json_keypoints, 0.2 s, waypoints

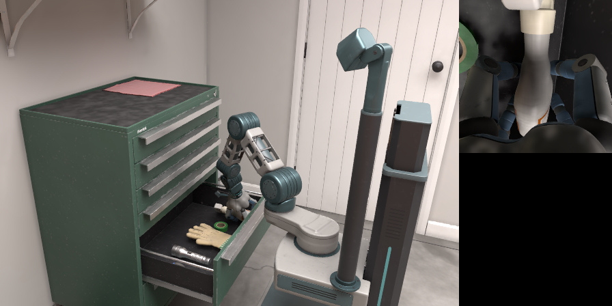R 459 -331 35, -6 -42 -90, -71 -61 34, 60, tips 0 -32 155, 38 0 156, 0 47 156, -45 0 156. Camera -117 1215 1006, 36 -86 -37, -92 -40 2
{"arm": {"points": [466.4, -279.9, 143.0, 487.7, -306.3, 21.1, 430.2, -355.6, 48.2], "thumb": [0.0, -32.4, 155.2], "index": [37.7, 0.0, 156.3], "middle": [0.0, 47.0, 156.0], "ring": [-44.6, 0.0, 155.9]}}

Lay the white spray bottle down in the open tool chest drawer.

{"arm": {"points": [466.3, -280.7, 142.3, 494.4, -300.2, 17.0, 423.6, -361.5, 50.1], "thumb": [0.0, -42.4, 155.2], "index": [51.7, 0.0, 157.3], "middle": [0.0, 65.0, 157.0], "ring": [-59.6, 0.0, 155.9]}}
